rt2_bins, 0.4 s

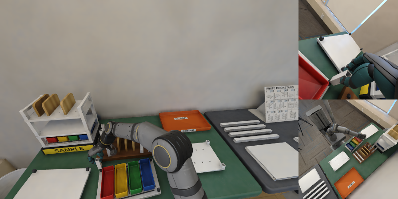R 427 362 853, 1 0 -100, -10 100 0, 13, tips 12 28 105, 18 53 105, 3 54 105. Base. Camera 29 149 1440, 85 -10 -52, -12 -99 0

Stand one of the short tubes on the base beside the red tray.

0 128 128 120 130 128 128 254 128 128 128 128 128 128 128 128 128 128 128 128
